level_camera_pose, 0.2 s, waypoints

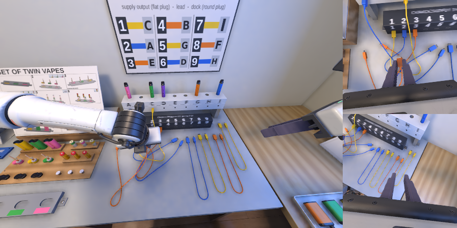R 308 277 226, -19 88 43, 92 0 40, 26. L -109 427 271, -7 92 40, 99 0 17, 16. Base. Head -4 42. Camera 498, 0 67 74, 100 0 0
R577569306481588543592500540026 L473607318493592540599500517016 B500500500 E500500

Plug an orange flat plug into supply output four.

L485608321494592540599500514000
